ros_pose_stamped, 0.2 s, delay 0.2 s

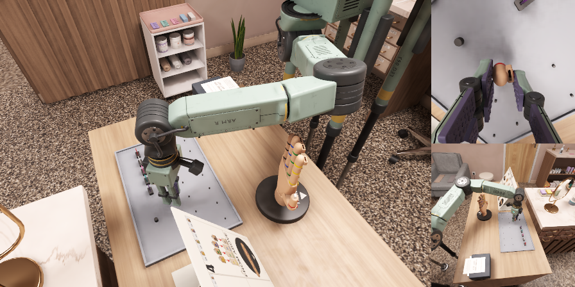R 748 201 58, 0 0 -100, -65 -76 -1, 22. Base. Camera 815 595 658, -30 -61 -74, -88 47 -3
pose: {position: {x: 0.7481, y: 0.2010, z: 0.0581}, orientation: {x: -0.939, y: 0.344, z: -0.001, w: 0.003}}
gripper: {position: 0.0220}
base: {forward: 0.0000, left: 0.0000, turn_left: 0.000}

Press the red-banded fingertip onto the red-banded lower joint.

pose: {position: {x: 0.6936, y: 0.2484, z: 0.1228}, orientation: {x: -0.867, y: 0.499, z: -0.001, w: 0.000}}
gripper: {position: 0.0004}
base: {forward: -0.0001, left: 0.0001, turn_left: 0.000}
